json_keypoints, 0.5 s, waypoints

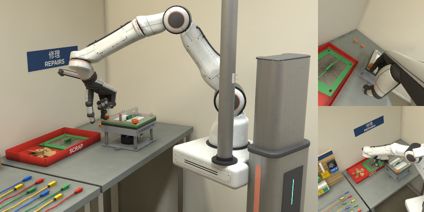R 565 278 151, 1 0 -100, 40 -92 0, 35, tips 21 26 176, 21 103 177, 9 61 105, -14 57 94, -30 55 85. Base. Camera -953 1188 605, 75 -62 -23, -64 -77 0
{"arm": {"points": [563.6, 278.1, 270.8, 553.7, 303.4, 150.7, 575.4, 253.1, 150.9], "thumb": [21.0, 26.0, 176.4], "index": [21.3, 102.6, 177.3], "middle": [8.8, 61.4, 104.8], "ring": [-14.1, 56.8, 93.9], "little": [-30.2, 55.2, 84.7]}, "base": [0.0, 0.0, 0.000]}

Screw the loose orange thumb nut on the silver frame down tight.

{"arm": {"points": [598.0, 280.8, 271.2, 587.3, 307.6, 151.3, 610.0, 255.7, 151.0], "thumb": [21.0, 26.1, 176.4], "index": [20.8, 107.1, 177.5], "middle": [9.3, 61.6, 105.6], "ring": [-14.2, 57.0, 94.1], "little": [-30.6, 56.0, 84.0]}, "base": [0.2, 0.1, 0.000]}
